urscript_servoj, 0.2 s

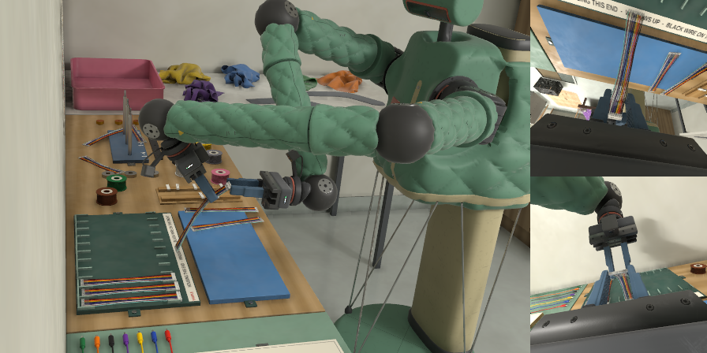R joints 113 -20 -126 97 -154 101 -46, 729 345 958, 99 0 10, 0 -100 0, 32. L joints 103 46 -108 84 121 -110 39, 783 346 945, -56 -1 -83, 1 -100 0, 26. Torso joints 551. Base. Camera 1077 1688 1545, -28 -89 -37, -96 26 9
servoj([1.9800, -0.3442, -2.2076, 1.6859, -2.6929, 1.7597, -0.8071]) # right
rq_move(182) # right
servoj([1.8049, 0.7944, -1.8847, 1.4610, 2.1047, -1.9161, 0.6781]) # left
rq_move(195) # left
set_torso([0.551])
set_base([0.000, 0.000, 0.0000])

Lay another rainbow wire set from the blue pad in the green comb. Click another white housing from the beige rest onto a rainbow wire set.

servoj([1.9781, -0.3457, -2.2083, 1.6812, -2.6922, 1.7567, -0.8082]) # right
rq_move(205) # right
servoj([1.8050, 0.7941, -1.8847, 1.4605, 2.1063, -1.9174, 0.6789]) # left
rq_move(253) # left
set_base([0.000, 0.000, 0.0001])
